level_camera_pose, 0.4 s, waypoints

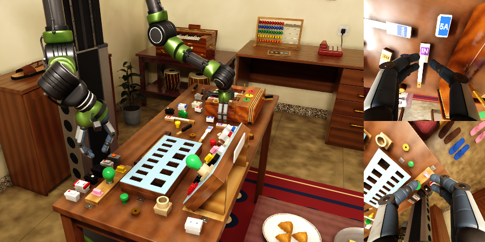R -246 491 782, 0 100 0, -87 0 -49, 24, tips 0 -21 145, 12 20 147, -12 20 147. L 194 655 1330, 0 100 0, 28 0 96, 18, tips 0 18 146, 12 -17 146, -12 -17 146. Base. Camera 1511, 0 45 89, 100 0 0
R438623446500600500413500451024t500500500i500500500m500500500 L549664582500600500528500596018t500500500i500500500m500500500 B500500500

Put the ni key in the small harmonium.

L548670582500600500530500595018t500500499
